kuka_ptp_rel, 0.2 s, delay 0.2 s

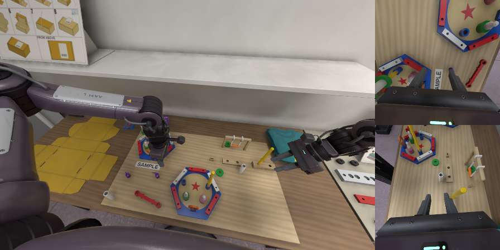R joints 111 80 -118 103 -69 34 23, 421 -309 142, -3 58 -82, 100 5 0, 32. L joints 111 42 -120 120 -69 5 75, 399 165 100, 0 0 -100, -100 0 0, 58. Torso joints 691. Base. Camera 133 11 622, 68 11 -73, 16 -99 0

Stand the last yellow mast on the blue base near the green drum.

R: PTP_REL {A1 1.06, A2 -3.15, A3 -2.35, A4 -3.71, A5 1.39, A6 1.97, A7 -0.14}
L: PTP_REL {A1 0.11, A2 0.02, A3 0.09, A4 0.29, A5 -0.09, A6 -0.03, A7 0.26}
